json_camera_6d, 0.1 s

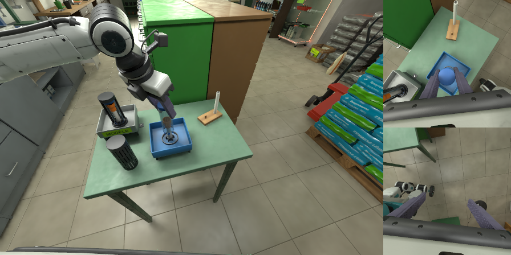R 442 94 230, 0 67 74, 100 3 -3, 128. L -84 -54 463, 19 42 89, 83 41 -37, 41. Base. Camera 1345, 0 -67 -74
{"right": {"position": [0.442, 0.094, 0.230], "rotation": [0.041, -0.741, 0.670, 0.999, 0.031, -0.027], "gripper": 0.128}, "left": {"position": [-0.084, -0.054, 0.463], "rotation": [0.519, -0.811, 0.268, 0.833, 0.411, -0.370], "gripper": 0.041}, "base": [0.000, 0.000, 0.000]}

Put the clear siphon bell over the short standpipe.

{"right": {"position": [0.442, 0.095, 0.230], "rotation": [0.040, -0.742, 0.670, 0.999, 0.030, -0.027], "gripper": 0.128}, "left": {"position": [-0.084, -0.032, 0.487], "rotation": [0.518, -0.813, 0.266, 0.833, 0.410, -0.371], "gripper": 0.001}, "base": [0.000, 0.000, 0.000]}
